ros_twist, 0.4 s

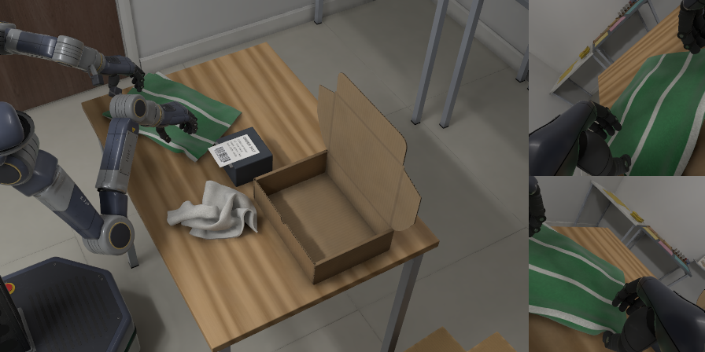R 494 -29 74, 11 5 -99, 94 31 12, 39, tips 15 20 124, 21 74 125, 4 74 125, -12 75 122, -28 77 109. L 446 185 73, 12 5 -99, -99 -6 -12, 39, tips 15 -20 124, 21 -74 125, 4 -74 125, -13 -74 122, -28 -76 109. Base. Camera 77 -1299 1380, 32 58 -75, 88 -47 0

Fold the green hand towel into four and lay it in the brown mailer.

right_twist: {linear: {x: -0.034, y: 0.015, z: 0.004}, angular: {x: -0.03, y: 0.15, z: -0.49}}
right_gripper: {position: 0.047}
right_thumb: {thumb_x: 0.000, thumb_y: -0.007, thumb_z: 0.000}
right_index: {index_x: 0.000, index_y: 0.008, index_z: 0.000}
right_middle: {middle_x: 0.000, middle_y: 0.008, middle_z: 0.000}
right_ring: {ring_x: 0.000, ring_y: 0.008, ring_z: 0.000}
right_little: {little_x: 0.001, little_y: 0.006, little_z: 0.000}
left_twist: {linear: {x: 0.103, y: 0.011, z: 0.005}, angular: {x: -0.01, y: 0.16, z: -0.69}}
left_gripper: {position: 0.046}
left_thumb: {thumb_x: 0.000, thumb_y: 0.007, thumb_z: 0.000}
left_index: {index_x: 0.000, index_y: -0.008, index_z: 0.000}
left_middle: {middle_x: 0.000, middle_y: -0.008, middle_z: 0.000}
left_ring: {ring_x: 0.000, ring_y: -0.008, ring_z: 0.000}
left_little: {little_x: 0.000, little_y: -0.008, little_z: 0.000}
cmd_vel: {linear: {x: 0.000, y: 0.000}, angular: {z: 0.000}}
